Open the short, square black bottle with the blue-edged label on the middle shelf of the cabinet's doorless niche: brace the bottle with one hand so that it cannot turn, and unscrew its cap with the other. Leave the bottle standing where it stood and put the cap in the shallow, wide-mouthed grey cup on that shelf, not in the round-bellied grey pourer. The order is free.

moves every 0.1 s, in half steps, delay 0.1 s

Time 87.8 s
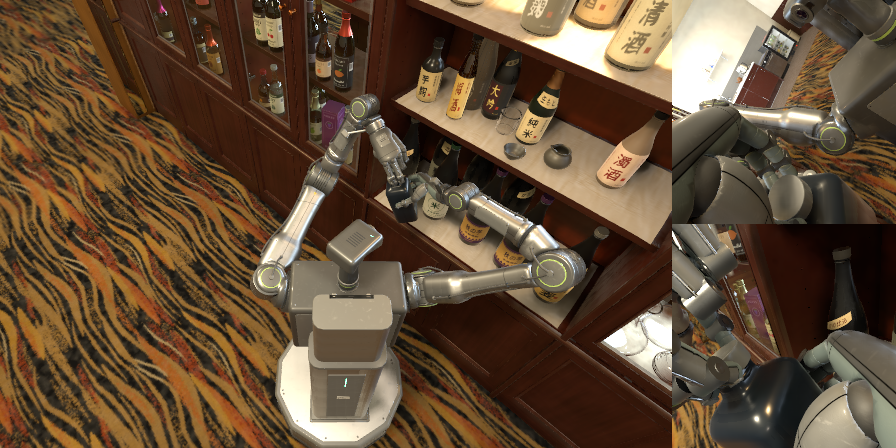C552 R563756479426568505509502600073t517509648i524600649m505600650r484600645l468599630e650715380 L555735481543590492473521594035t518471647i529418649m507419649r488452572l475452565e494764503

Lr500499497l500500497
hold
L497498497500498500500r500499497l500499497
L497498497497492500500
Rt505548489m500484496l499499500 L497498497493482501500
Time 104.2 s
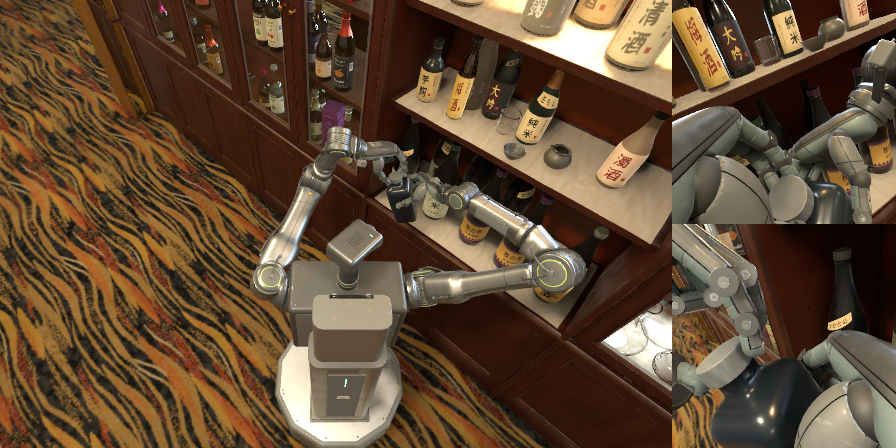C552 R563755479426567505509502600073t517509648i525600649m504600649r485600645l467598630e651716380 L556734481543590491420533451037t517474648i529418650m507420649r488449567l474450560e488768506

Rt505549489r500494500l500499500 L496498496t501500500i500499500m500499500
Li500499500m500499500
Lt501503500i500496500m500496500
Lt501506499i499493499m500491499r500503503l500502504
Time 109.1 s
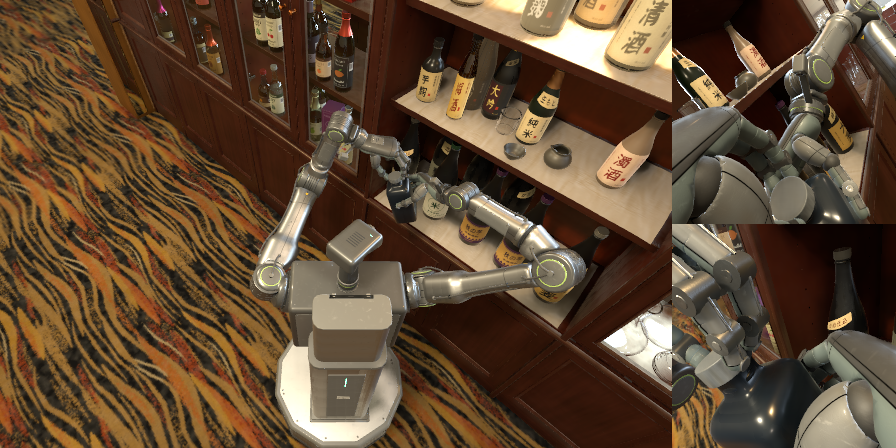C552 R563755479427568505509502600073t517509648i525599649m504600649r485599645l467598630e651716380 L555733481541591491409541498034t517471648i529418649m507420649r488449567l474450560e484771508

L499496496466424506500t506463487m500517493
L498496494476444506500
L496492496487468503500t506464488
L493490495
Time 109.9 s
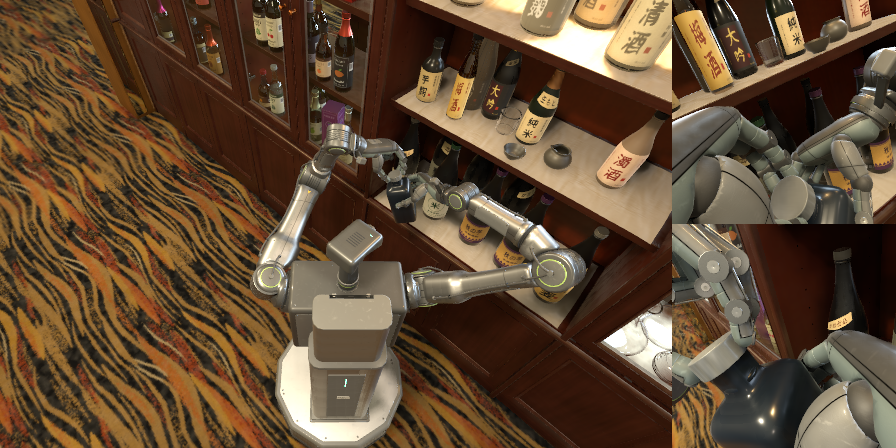C552 R563755479426567505509502600073t517509648i525599649m504600649r485600645l467598630e651715380 L555731481542590491420532450034t518471648i529418649m507420649r488449567l474450560e487765506

hold
Li498515496m500511496
Lt503472492
L495492497t503471491i498516495m500512495
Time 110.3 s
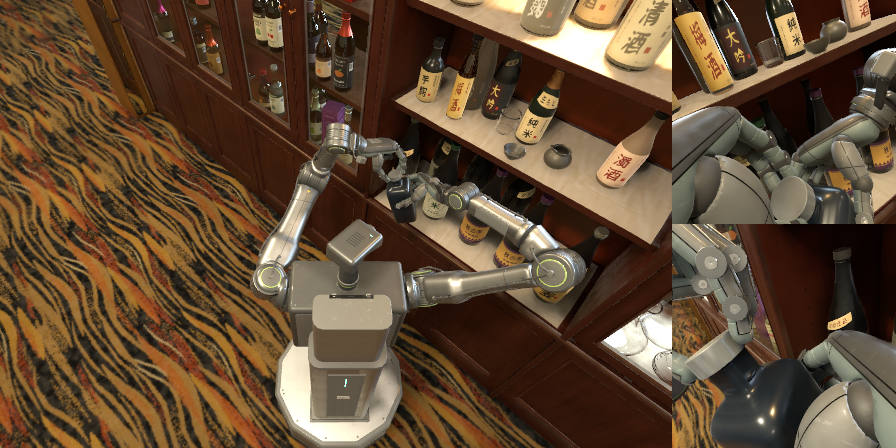C552 R563756479426567505509502600073t517509648i525599649m504600649r485600645l467598630e651715380 L555731481542590491419532450035t518472648i528418649m507420649r488448566l474450560e487765506

L490478498501502499500t504470491i498517495m500513495
L482462500504508499500t504469490
Rt505549489i500473496l500496501 L469454501507516499500t504468490m499513495
L459454502510524496500i497517495
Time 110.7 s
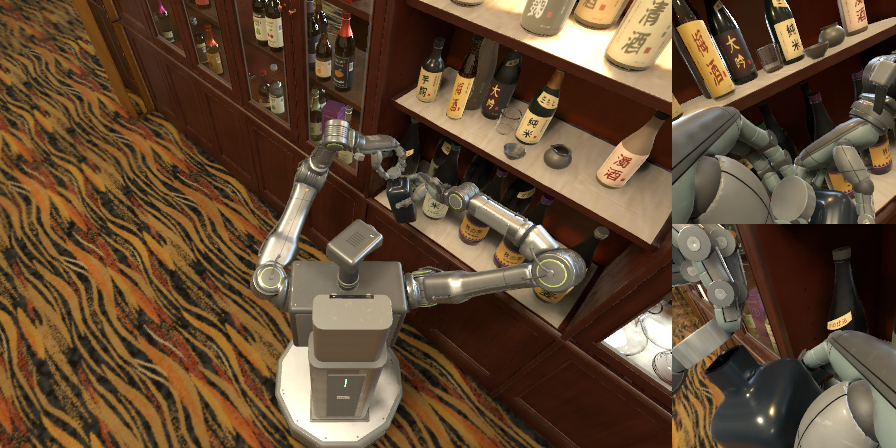C552 R563756479426568505509502600073t517509648i525600649m504600649r485599645l467598630e651715380 L553727481542590491418533453034t518472648i529419649m508420649r488448566l474450560e484762506

L452462500513528497500t504466489i497519495m499514495
R501484499500500500500l501498500 L451472498514532495500t504464487i497520494m500515494
R510464499503500503500 L455482497513530497500t504460485i497522493m500517493
R520440501502502506500 L460488498512528495500t505457483i497524492m500519492
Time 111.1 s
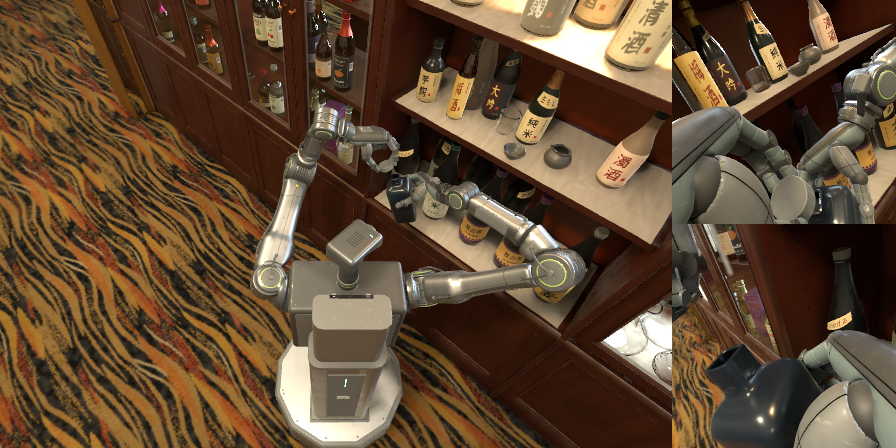C552 R564754479426567505509502600073t518509648i524600649m504600649r485599644l467597630e652716380 L544721481542590491412538473034t518471648i529418649m507420649r488448566l474450560e472757508

R530418503504506510500 L468492497510524496500
R537402502505508512500 L475494496509518498500t504459484i496523492m500518492
R543390500506512513500 L483498496504510499500t504462486i495523493m500516494
R548380497506514513500 Lt504464487i496522493m500514494
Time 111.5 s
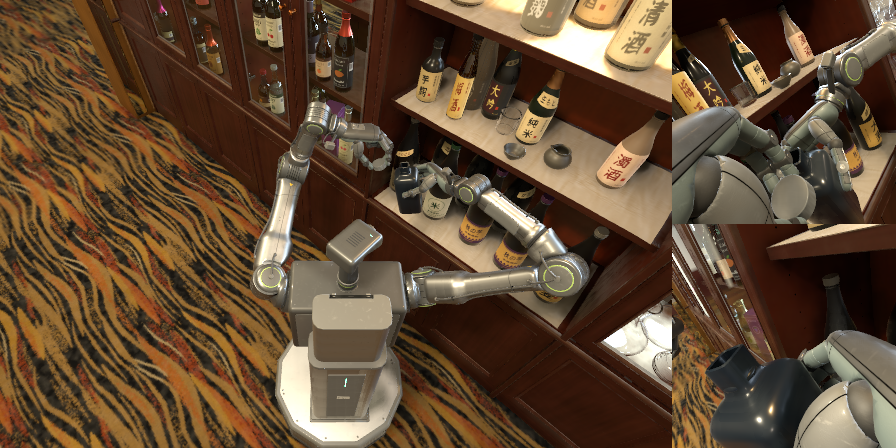C552 R570739481422561511513500599073t518509648i524600649m504600649r485599644l467597630e658723381 L540720481542590491410541486017t517461645i528422649m507430645r488448566l474450560e467757509

R553378493508516515500 Lt504473490i498519495m500509497
R557378489508518515500 Lt498522509i502490504m501488506r500504512l501503511
R560380487508520515500
R545412487506514510500
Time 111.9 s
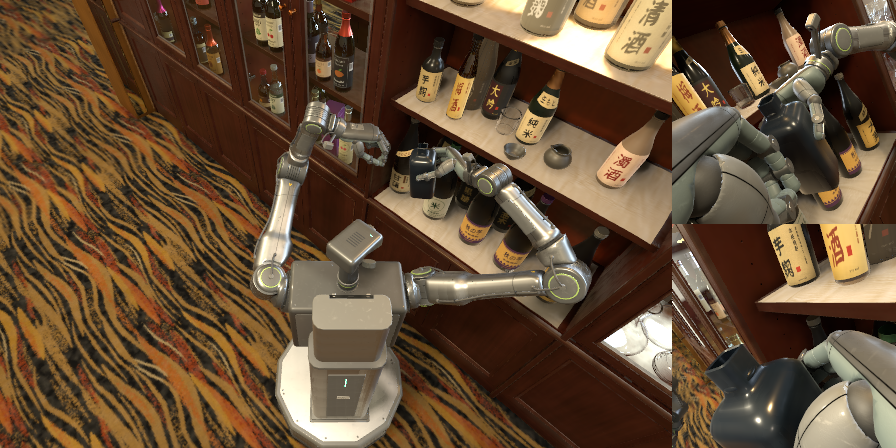C552 R580718480418553522524498597073t518509648i524600649m504600649r485599644l467597630e662727379 L540720481542590491410541486014t518458646i528426649m507426648r488452576l475454569e467758509

R523450490504508504500 Ll500500502
Li500499500
Lt500501500
hold
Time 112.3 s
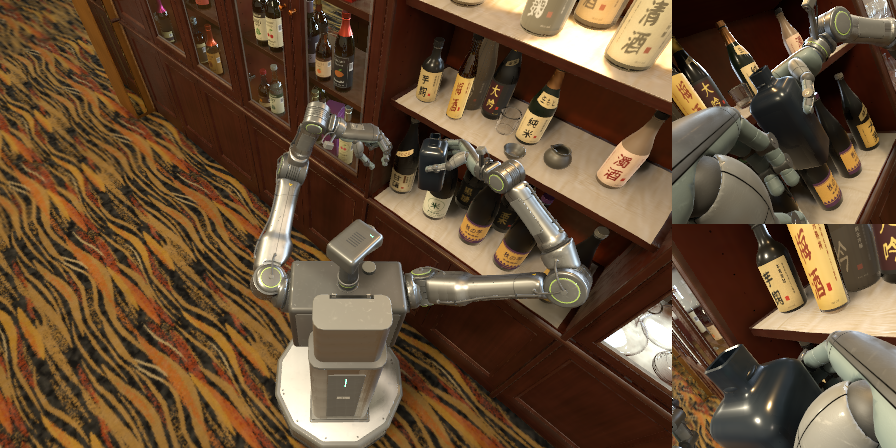C552 R583712480418551525528497596073t518509648i524600649m504600649r485599644l467597630e662728378 L540720481542590491410541486024t518465648i528423649m508423649r488452578l474454571e467758509

hold
R512474492501504501500
R525456489501508504500
R541434483502512506500
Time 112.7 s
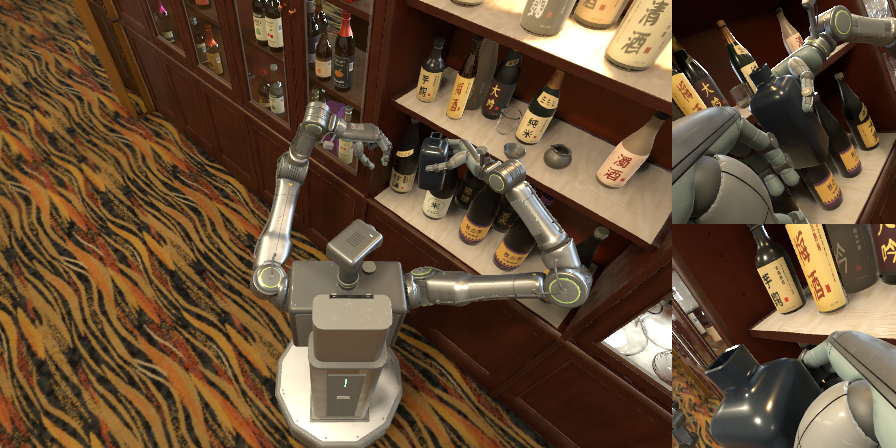C552 R584710480418550527530497595073t518509648i524600649m504600649r485599644l467597630e662728377 L540720481542590491410541486024t518465648i528423649m508423649r488452578l474454571e467758509

R552424478502516509500
R564412473505520512500
R573404470505522512500
R580402467506524510500
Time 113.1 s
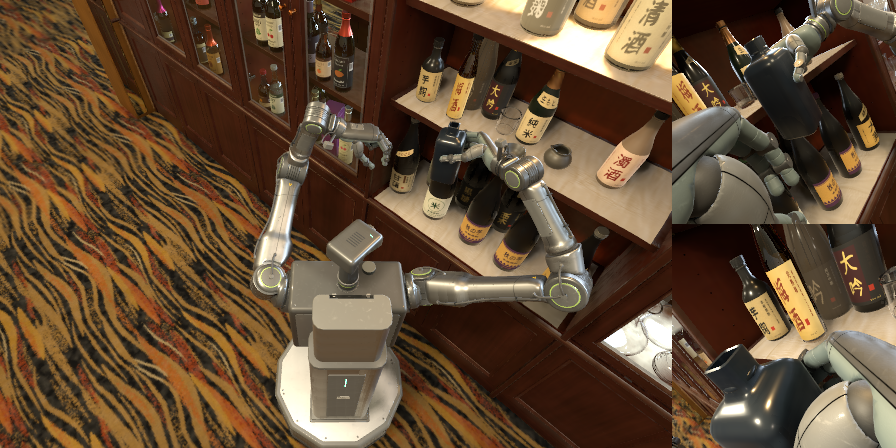C552 R595696476418543537540497592073t518509648i524600649m504600649r485599644l467597630e662729375 L540720481542590491410541486024t518465648i528423649m508423649r488452578l474454571e467758509

R583404464506526510500
R586408461508526509500
R590410460509528508500
R596416466511528506500
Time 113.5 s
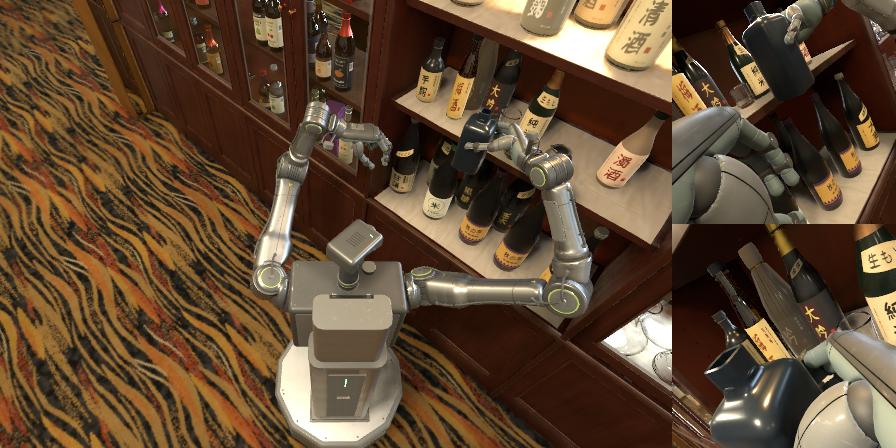C552 R611680471422537551554496584073t517509648i524600649m504600649r485599644l467597630e659729371 L540720481542590491410541486024t518465648i528423649m508423649r488452578l474454571e467758509

R600422471511530504500
R606434484511530501500t503549489m502485497l500497500
R611446495510532496500
R614458508509532492500
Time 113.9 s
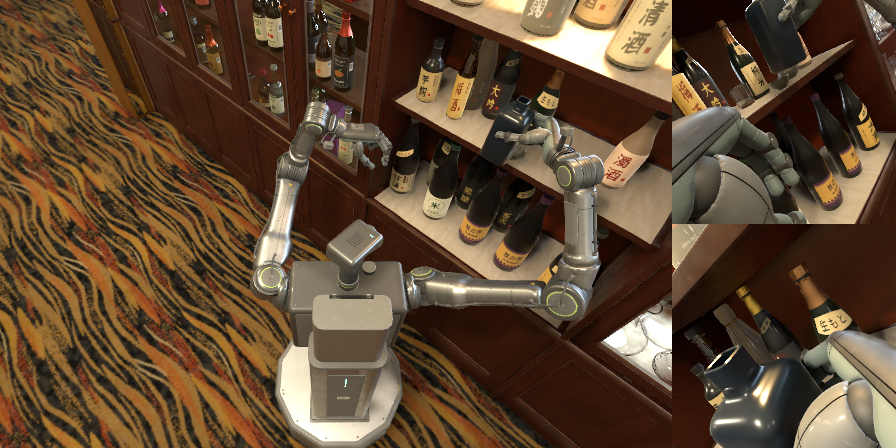C552 R631668469433532567568492573073t517509648i524599649m504600649r485599644l467597630e658728370 L540720481542590491410541486024t518465648i528423649m508423649r488452578l474454571e466758509

R615466515509532492500
R614472520509530489500
R609474521509530489500
R603478523509528489500
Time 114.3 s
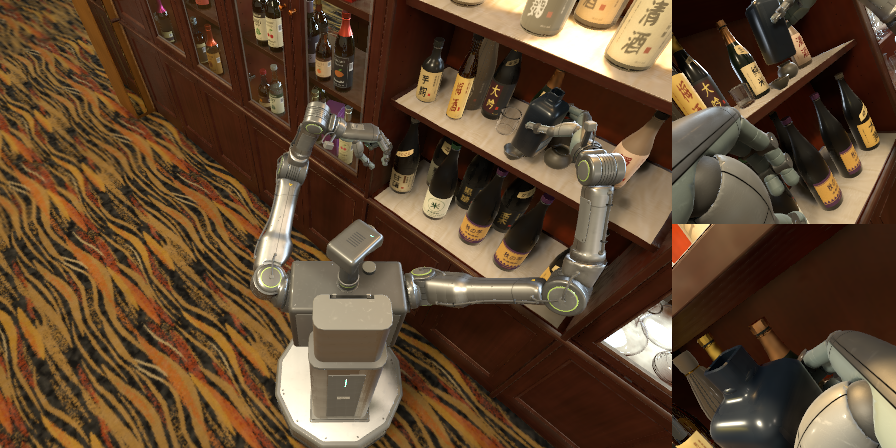C552 R652664473447531579579485559073t517509648i524599649m505600649r485599644l467597630e660727373 L540720481542590491410541486024t518465648i528423649m508423649r488452578l474454571e466758509

R595480526509526489500
R587484529508524491500
R583488533506524489500
R577494539506522492500
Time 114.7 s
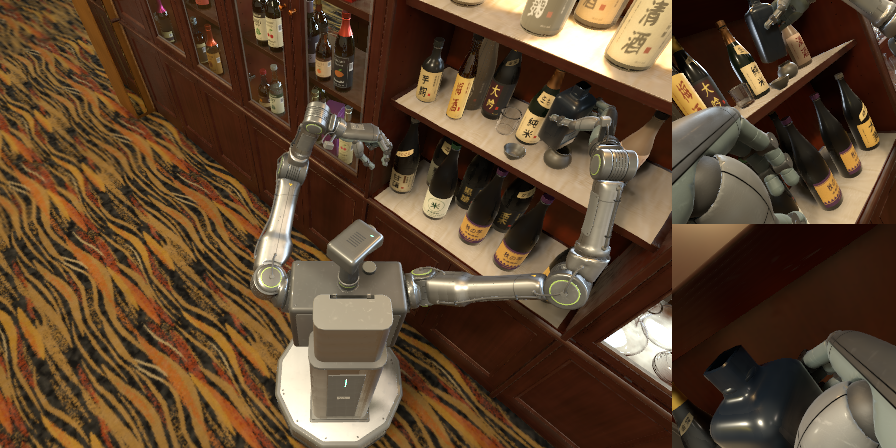C552 R668662478459530586585479548073t517509648i524599649m505600649r485599644l467597630e661727376 L540720481542590491410541486024t518465648i528423649m508423649r488452578l474454571e466758509

R571500544505520493500
R562508552502518496500
R553512557499516499500
R546516561496518504500t505549489r500494500l500496501
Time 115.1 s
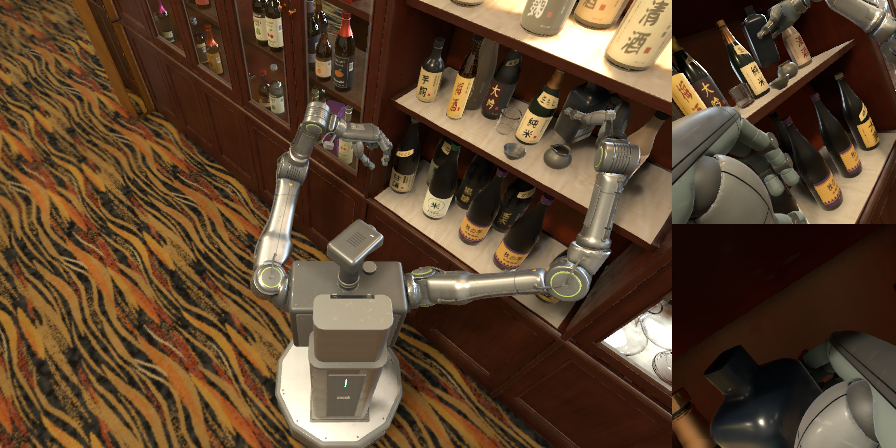C552 R683664488471530591590475537073t517509648i524599649m505600649r485599644l467597630e663727383 L540720481542590491410541486024t518465648i528423649m508423649r488452578l474454571e466758509

R540516563495518510500
R536518564492520512500
R531518566492522515500
R527520567491522516500m500485497l500498500
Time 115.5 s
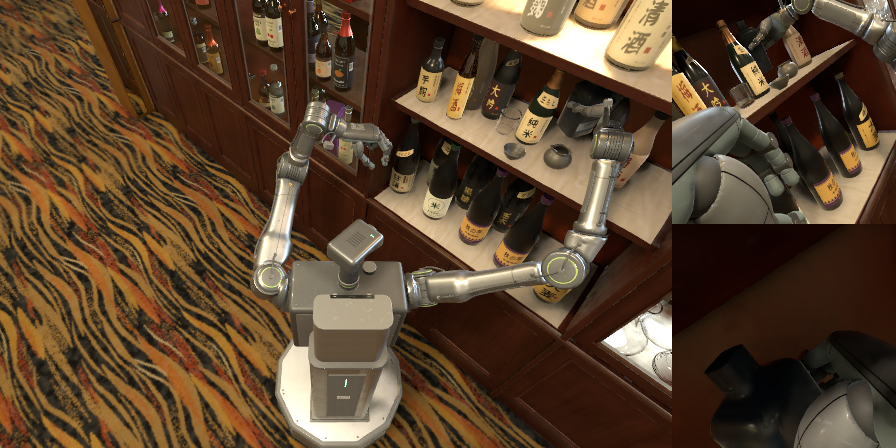C552 R690668499478532592594482529073t517509648i524599649m505600649r484599645l467597630e661723388 L540720481542590491410541486024t518465648i528423649m508423649r488452578l474454571e466758509

R523520568492522518500
R519524563492522515500
R518526559494522514500
R513530548495518510500
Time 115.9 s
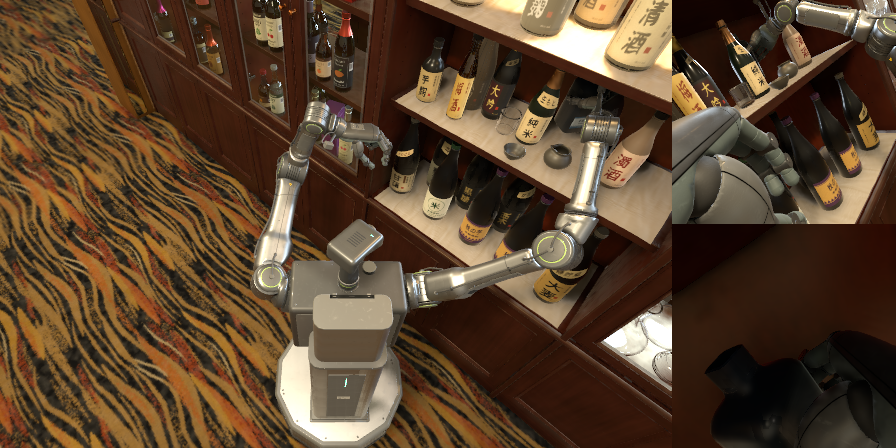C552 R696674513488535593599495515073t517509648i524599649m504600649r484599645l467597630e654714397 L540720482542590491410541486024t518465648i528423649m508423649r488452578l474454571e466758509

R509532537497514505500
R506532524497510503500
R503530513
R501526504
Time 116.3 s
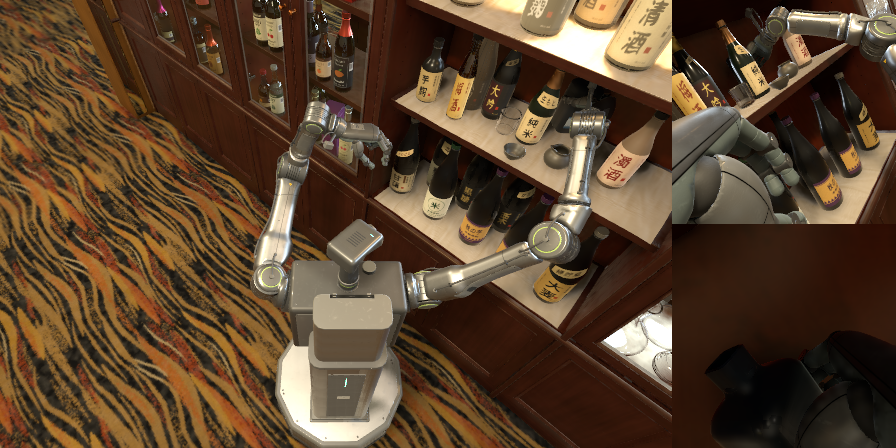C552 R698681519493537593600498508073t517509648i524599649m504600649r484599645l467597630e654714400 L540720481542590491410541486024t518465648i528423649m508423649r488452578l474454571e466758509

R499522499
R497512497
hold
R497502497499500501500
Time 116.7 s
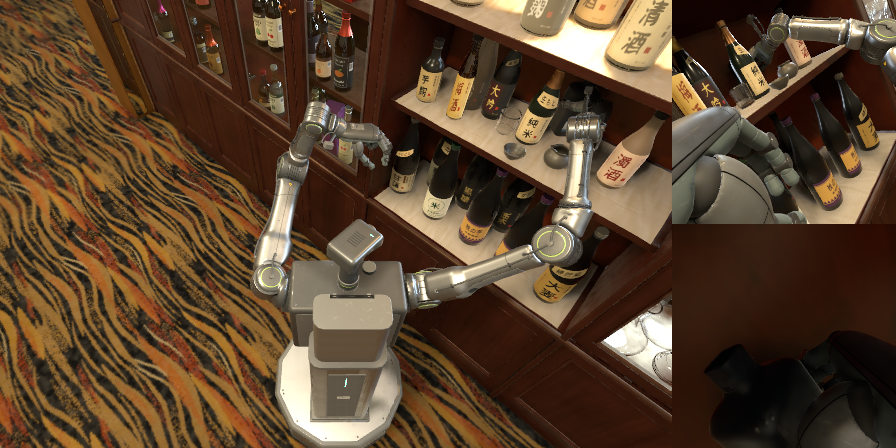C552 R698684519493536593600497508073t518509648i525600649m504600649r485599645l467597630e657716400 L540720481542590491410541486024t518465648i528423649m508423649r488452578l474454571e466758509

hold
R497500497
R496504498t501538494i500480498m500489498r500495500
Rt500513500i500493500m500496500r500498500l500499500
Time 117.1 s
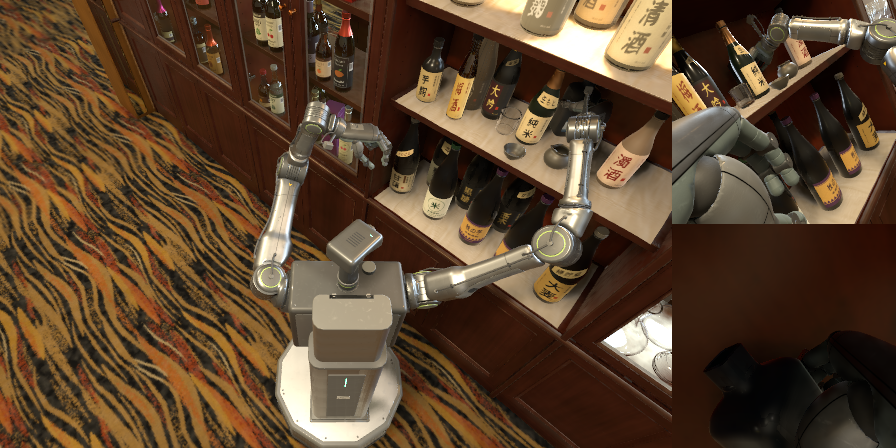C552 R699684519493537593600497508073t519509648i525600649m504600649r485599645l467597630e657716400 L540720481542590491410541486024t518465648i528423649m508423649r488452578l474454571e466758509

Rt500499500i500501500m500501500r500501500l500501500
hold
Rt499500500m500501500r500501500l500501500
Rt499500500i500501500m500501500r500501500l500501500
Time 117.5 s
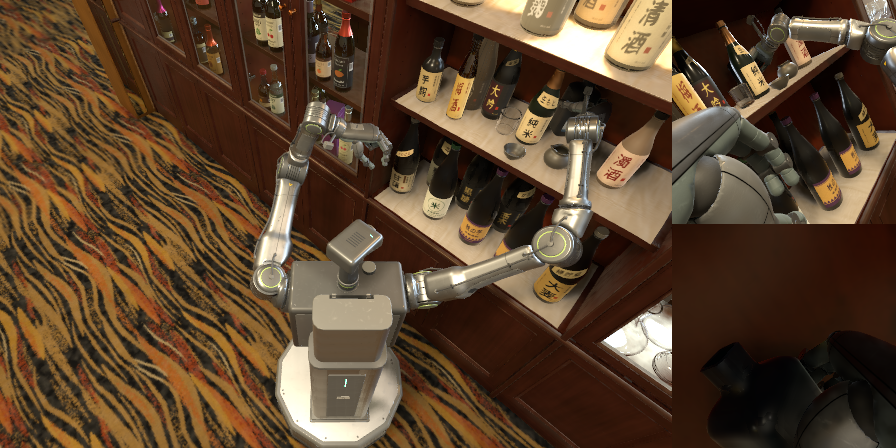C552 R698685519493537593600498508078t520506648i525602649m505601649r485600645l467598630e657717400 L540720481542590491410541486024t518465648i528423649m508423649r488452578l474454571e467758509

R497498497t499498500i500503500m500503500r500503500l500503500
Rt499495500i500507500m500506500r500507500l499508500
Rt499494500i500509500m500509500r500509500l500508499
Rt499496500r500507500l500506499
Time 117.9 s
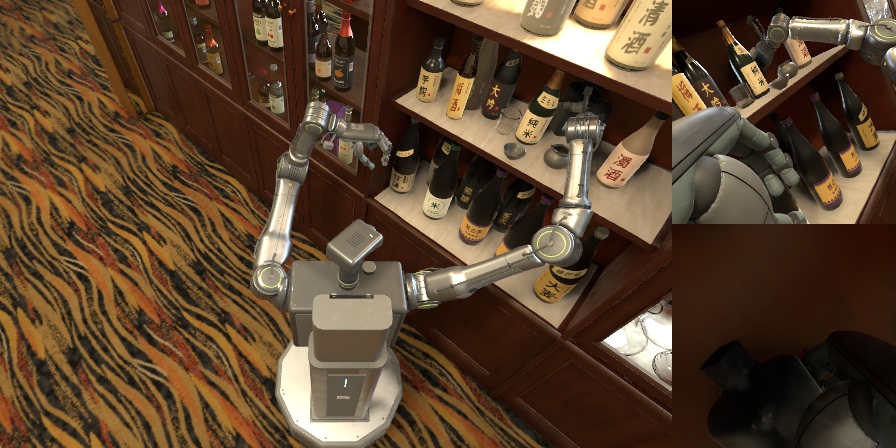C552 R698685519493537593600498508089t519502648i525608649m505608649r485607645l467606630e657717400 L540720481542590491410541486024t518465648i528423649m508423649r488452578l474454571e466758509

Rt499499500i500503500m500503500r500503500l500505499
R499492487t500501500i500499500m500499500l500503499
R500486479i500498500l500502499
R502482469501502499500t500501500
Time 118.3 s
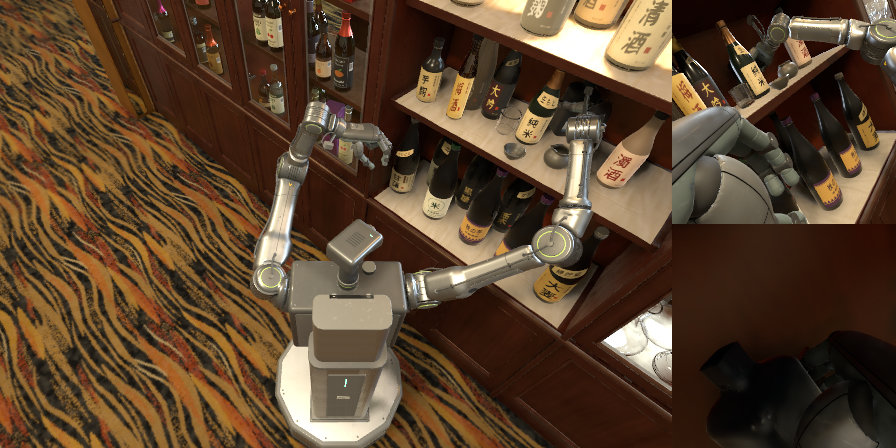C552 R699684518493537593600498508092t518501648i525610649m505610649r485610645l468608629e657717399 L540720481542590491410541486024t518465648i528423649m508423649r488452578l474454571e466758509

R501482465
R499482463
R501482462500502500500
R500482460
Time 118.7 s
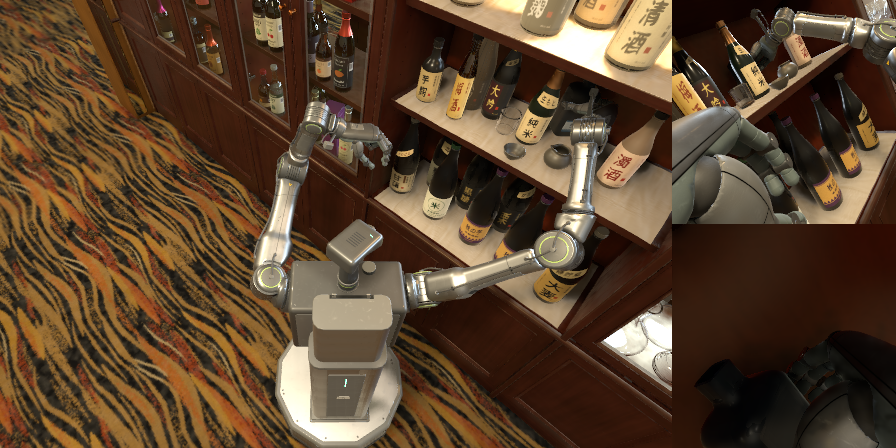C552 R699682513494537593600498507091t518501648i525610649m505610649r485610645l468608629e658718397 L540720481542590491410541486024t518465648i528423649m508423649r488452578l474454571e466758509

R497482457
R491480454
R486478451
R476476449499498499500
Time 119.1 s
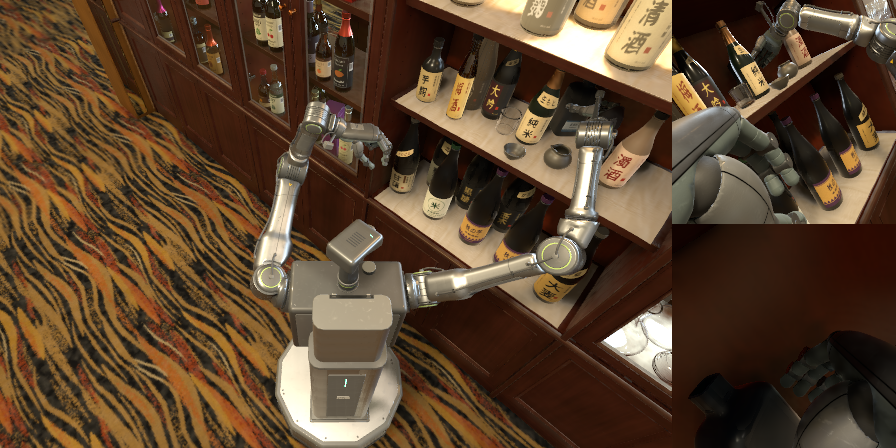C552 R699679506495537593600498506091t518501648i525610649m505610649r485610645l468608629e659719394 L540720481542590491410541486024t518465648i528423649m508423649r488452578l474454571e466758509

R465476448499496499500
R453478450500494500500
R446480451500490500500
R440484454500486500500
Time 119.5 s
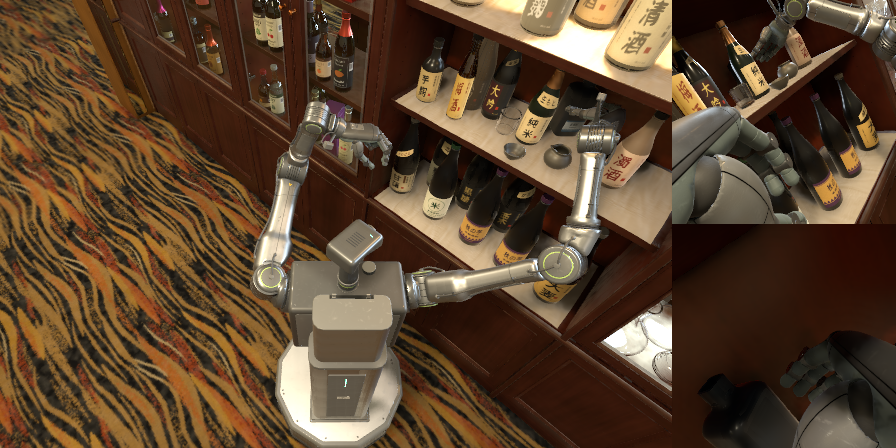C552 R693675497493537593600498509091t518501648i525610649m505610649r485610645l468608629e658720389 L540720481542590491410541486024t518465648i528423649m508423649r488452578l474454571e466758509

R436486455501482499500
R430490455501480499500
R426490456500476497500
R422492457499474496500
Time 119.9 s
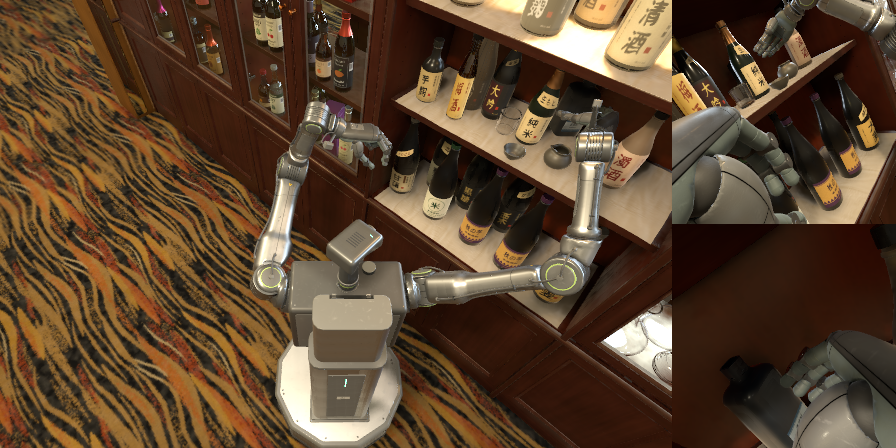C552 R680673489482536591598497520091t518501648i525610649m505610649r485610645l468608629e659723381 L540720481542590491410541486024t518465648i528423649m508423649r488452578l474454571e467758509

R418490458500472494500
R412492458502470490500
R406492455504468486500
R398494457504466480500
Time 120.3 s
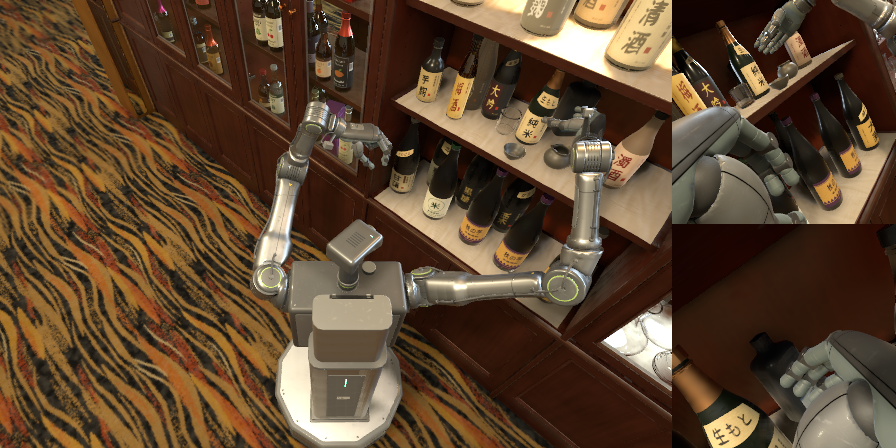C552 R667672483470537588594492535091t518501648i525610649m505610649r485610645l468608629e660725378 L540720481542590491410541486024t518465648i528423649m508423649r488452578l474454571e467758509

R393496461504464478500
R390500472506462476500
R392504481507460475500
R394510489507460475500
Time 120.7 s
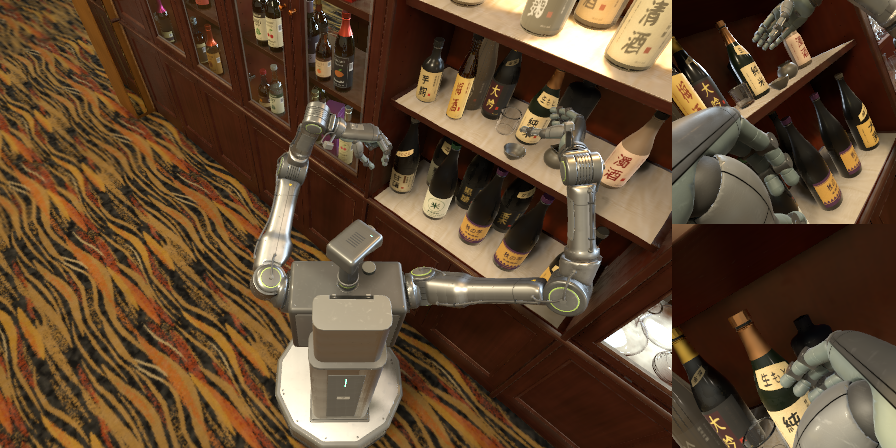C552 R648672476458539582582479553091t518501648i525610649m505610649r485610645l468608629e661729373 L540720481542590491410541486024t518465648i528423649m508423649r488452578l474454571e467758509

R396514494509460476500
R395516497510460478500
R395518497510458478500
R395520497511458477500
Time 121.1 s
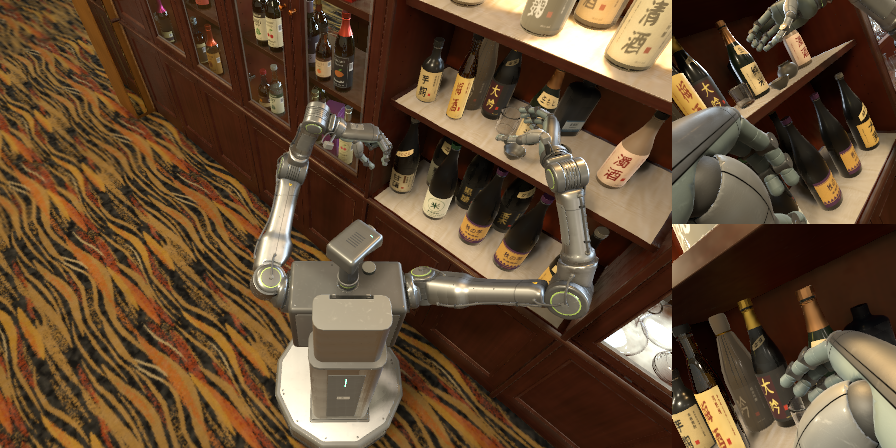C552 R629675475445542572564465569091t518501648i525610649m505610649r485610645l468608629e662731372 L540720481542590491410541486024t518465648i528423649m508423649r488452578l474454571e467758509

R397524495511460477500
R396528494513460478500
R397528492514460480500
R403530493515462481500
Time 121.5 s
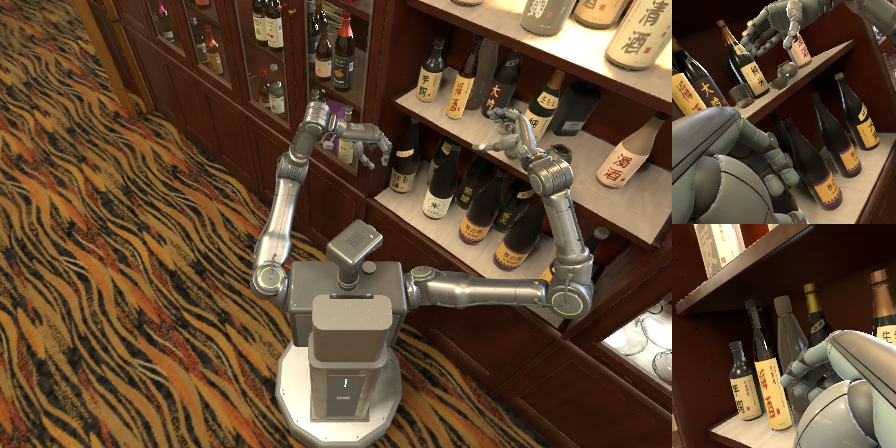C552 R608681474435547560537451579091t518501648i525610649m505610649r485610645l468608629e665733374 L540720481542590491410541486024t518465648i528423649m508423649r488452578l474454571e467758509

R411528493515464484500
R423528491512470487500
R437522492510474491500
R458514495506484495500
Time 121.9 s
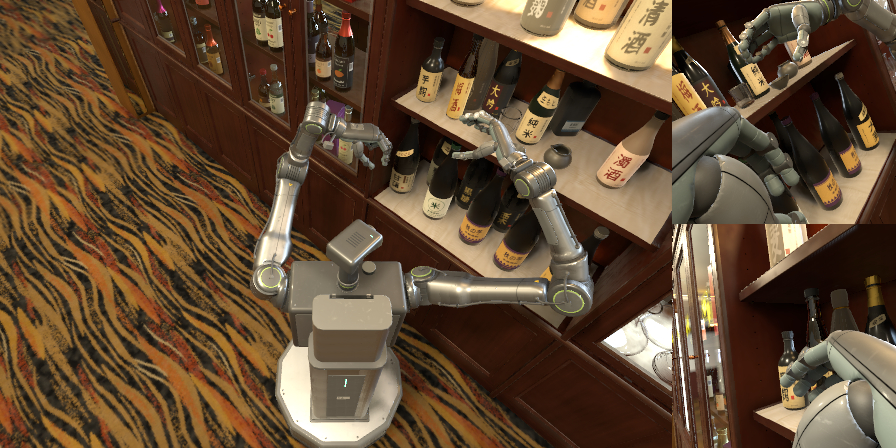C552 R595686473430549551519443580091t518501648i525610649m505610649r485610645l468608629e666734376 L540720481542590491410541486024t518465648i528423649m508423649r488452578l474454571e467758509

hold
R493500498
hold
hold
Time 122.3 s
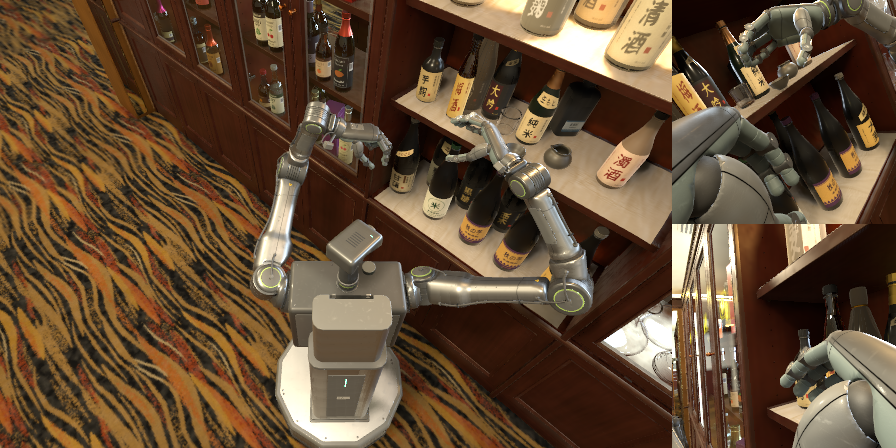C552 R592687472428549549514442580091t518501648i525610649m505610649r485610645l468608629e667735377 L540720481542590491410541486024t518465648i528423649m508423649r488452578l474454571e467758509

E504507
E515529
E531560
E548593
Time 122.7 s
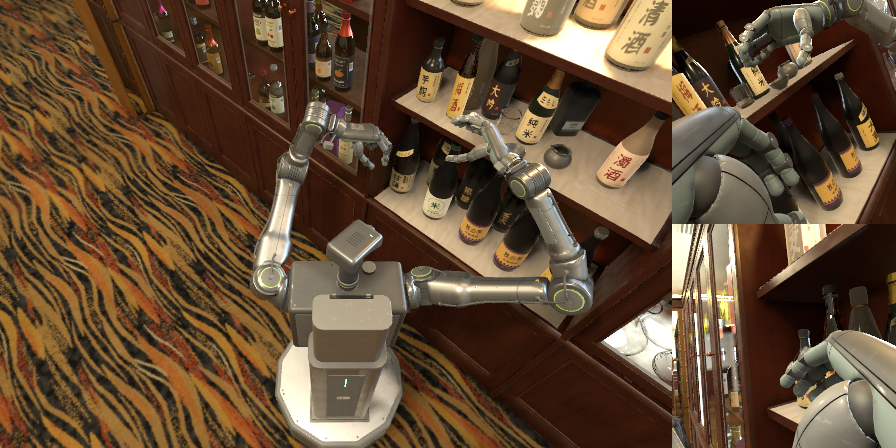C552 R592687472428549549514442580091t518501648i525610649m505610649r485610645l468608629e667735377 L540720481542590491410541486024t518465648i528423649m508423649r488452578l474454571e467758509

E562620
E571636
E572639
E566628
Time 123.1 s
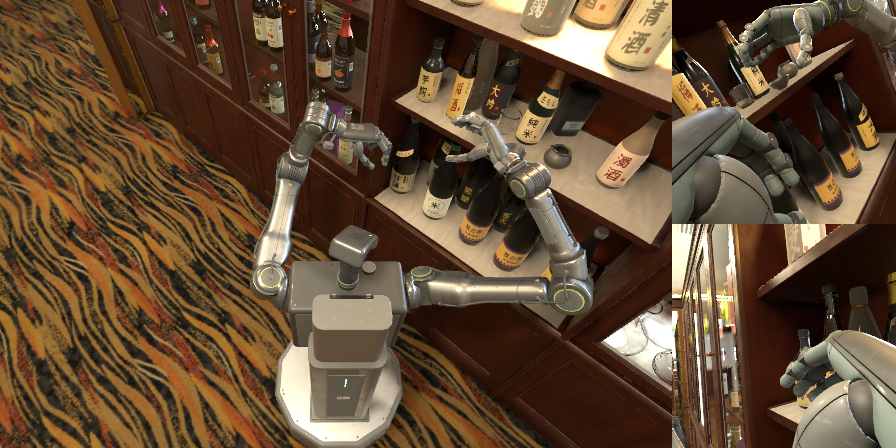C552 R592687472428549549514442580091t518501648i525610649m505610649r485610645l468608629e667735377 L540720481542590491410541486024t518465648i528423649m508423649r488452578l474454571e467758509

E554605
E537572
hold
hold
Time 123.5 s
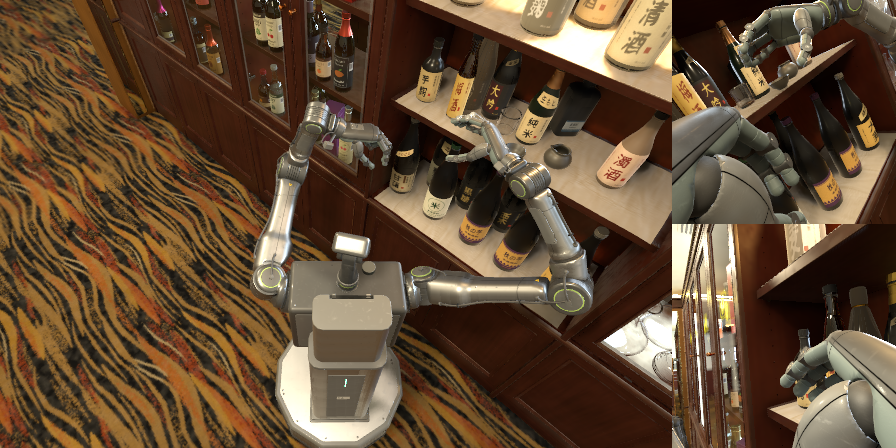C552 R592687472428549549514442580091t518501648i525610649m505610649r485610645l468608629e667735377 L540720481542590491410541486024t518465648i528423649m508423649r488452578l474454571e467758509

hold
hold
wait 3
L475516507498500502500t500503500i500497500m500496500
L450534515494498503500t500507500i500493500m500493500
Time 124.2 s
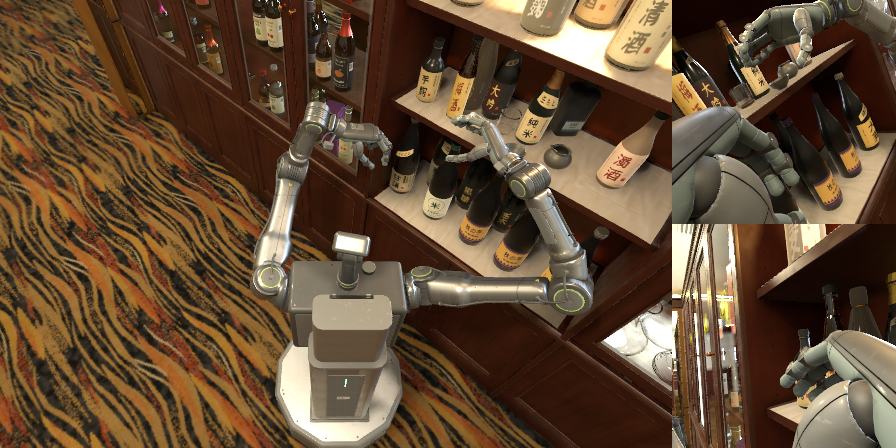C552 R592687472428549549514442580091t518501648i525610649m505610649r485610645l468608629e667735377 L540720481542590491410541486025t518465648i528423649m508423649r488452578l474454571e466758509

L424554526491498506500t500510500i500490500m500490500
L408564531489498506500t500511500i500489500m500490500
L402572530487498508500t500511500i500489500m500489500
R497498496 L400574529488496510500t500511500i500489500m500489500
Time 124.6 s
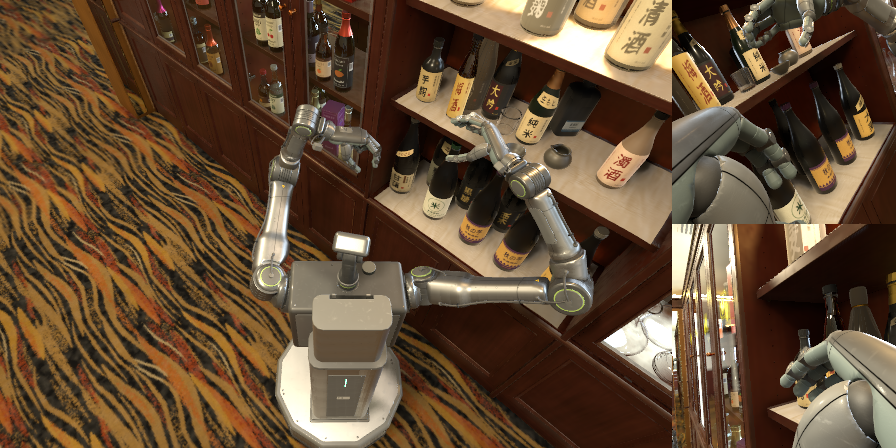C552 R592687472428549549514442580091t518501648i525610649m505610649r485610645l468608629e667735377 L527730486540591487409537483048t518477648i528411649m508411649r488452578l474454571e452768512

L400576529488496510500t500510500i500491500m500491500
L400576529488496510500
L399576527488496510500
L399576525488494510500
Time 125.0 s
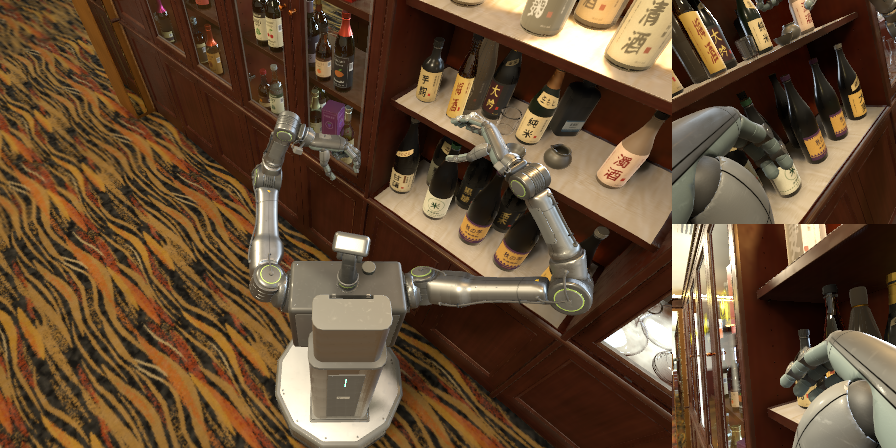C552 R592687472428549548514442580091t518501648i525610649m505610649r485610645l468608629e667735377 L509743491535592481408531477069t518488648i528401649m508401649r488452578l474454571e434781512

L401576524488494510500
L400578523487494508500
L400578521487492508500
L400580519486492511500
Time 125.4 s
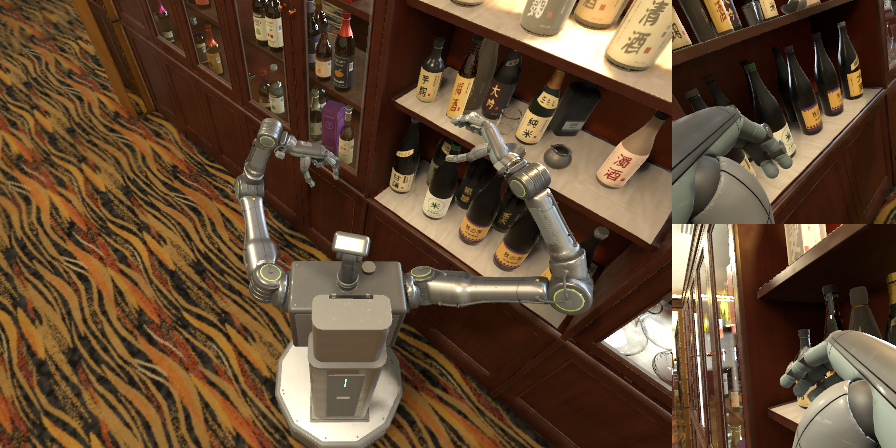C552 R592687472428549548514442580091t518501648i525610649m505610649r485610645l468608629e667735377 L491757496531592475407524472069t518488648i528401649m508401649r488452578l474454571e415793508

L399580517486492511500
L399580517486492511500
L399580515486490511500
L399580513486490511500
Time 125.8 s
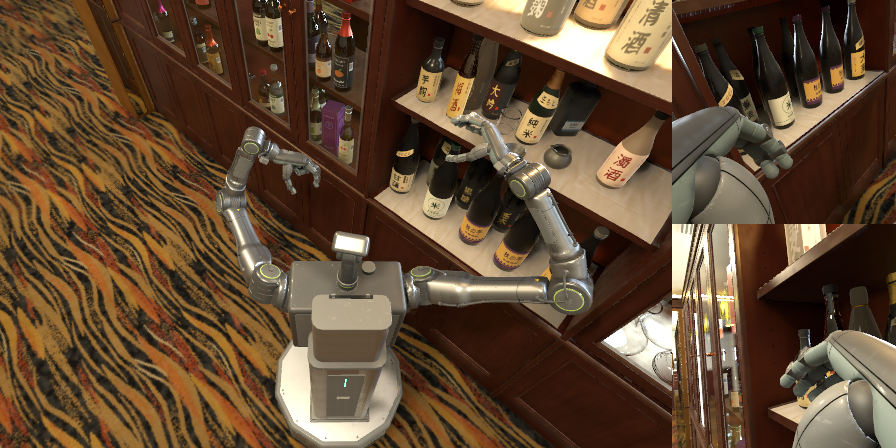C552 R592687472428549548514442580091t518501648i525610649m505610649r485610645l468608629e667735377 L474772499527591468408516465070t518488648i528401649m508401649r488452578l474454571e397804498

L398580511485490509500
L398580509485490509500
L399580506485490509500
L399580504486488511500
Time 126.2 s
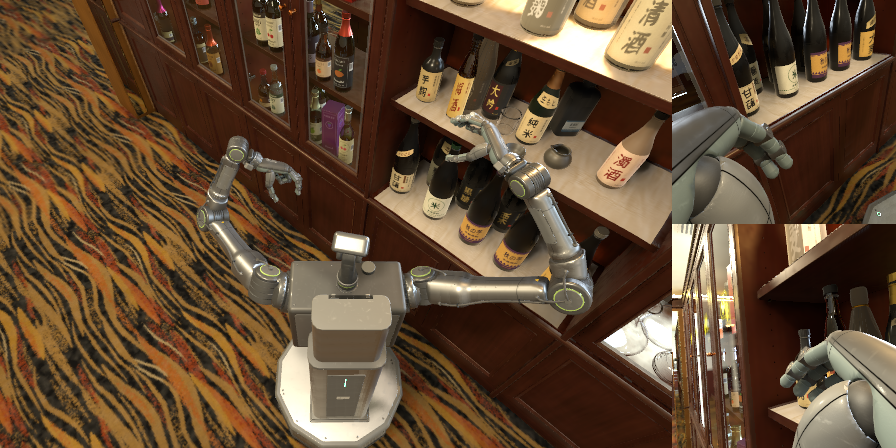C552 R592687472428549548514442580091t518501648i525610649m505610649r485610645l468608629e667735377 L458784500525589463409509459070t518488648i528401649m508401649r488452578l474454571e384811488

L399580504486488511500
L401580502486488511500
L406576499487488508500
L414568498489490508500
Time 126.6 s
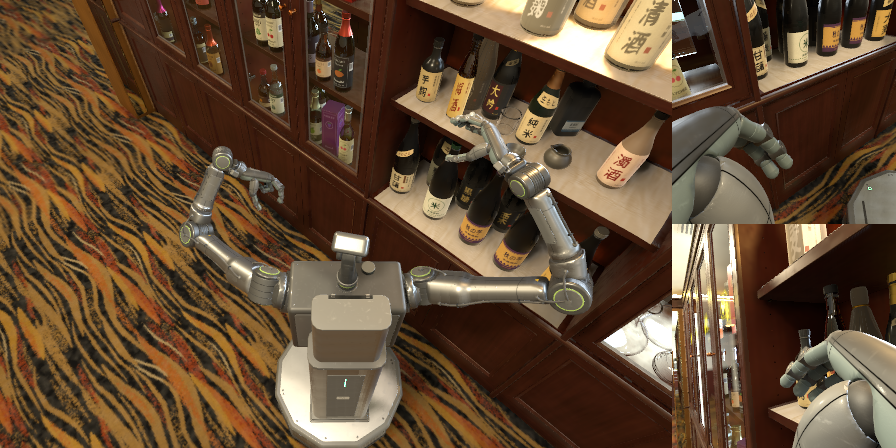C552 R591687472428549548514442580091t518501648i525610649m505610649r485610645l468608629e667735377 L440799501523587456412499452070t518488648i528401649m508401649r488452578l474454571e370817472

L426558497491490508500
L438548497491492508500
L461530497
hold
